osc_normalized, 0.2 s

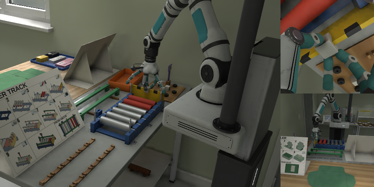R 510 -213 107, 0 1 -100, 17 -99 0, 31, tips 0 -23 146, 107 -35 132, 12 20 145, -12 20 145, -108 -35 131. Base. Camera -289 1046 756, 51 -75 -42, -81 -58 7

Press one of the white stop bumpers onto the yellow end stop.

[-0.002, -0.030, 0.128, -0.001, -0.012, 0.097, 0.44, 0.000, -0.021, 0.005, 0.000, 0.000, 0.009, 0.020, 0.014, 0.004, -0.020, 0.014, 0.004, 0.006, 0.002, 0.010, 0.000, 0.000, 0.000]
